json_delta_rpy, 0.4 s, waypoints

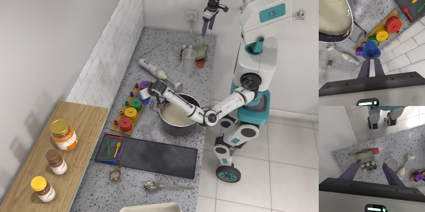R 373 -215 1194, 7 -2 -100, 32 95 0, 85. L 608 395 1147, 48 -42 -77, 66 75 0, 15. Base. Camera 211 1375 2320, 19 -60 -77, -96 -29 -1

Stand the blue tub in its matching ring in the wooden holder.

{"right": {"position": {"x": -0.4, "y": 0.0, "z": 0.3}, "rotation": {"roll": 0.1, "pitch": 0.0, "yaw": 0.0}}, "left": {"position": {"x": 62.1, "y": -92.1, "z": -46.0}, "rotation": {"roll": 0.2, "pitch": -0.3, "yaw": 11.1}, "grip": 0.00}, "base": {"forward": 0.0, "left": 0.1, "turn_left": 0.0}}
